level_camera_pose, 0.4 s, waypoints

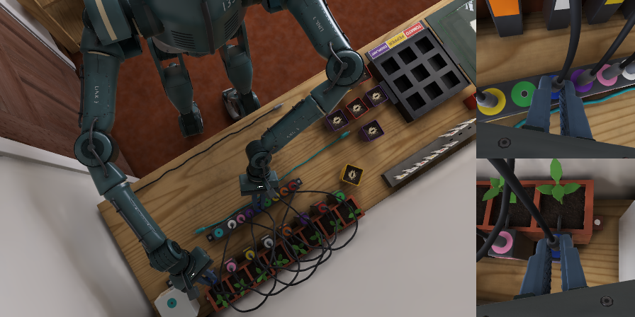R -59 943 -209, 47 77 -44, -68 0 -73, 11. L 89 990 4, 6 75 -65, -99 -2 -12, 11. Base. Camera 1040, 2 99 15, 100 -2 0
R485736198547577456432500427011 L522747251506575435401498488011 B500500500

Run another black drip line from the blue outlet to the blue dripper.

R485736198547577456432500427022 L522748251507576436401498488022
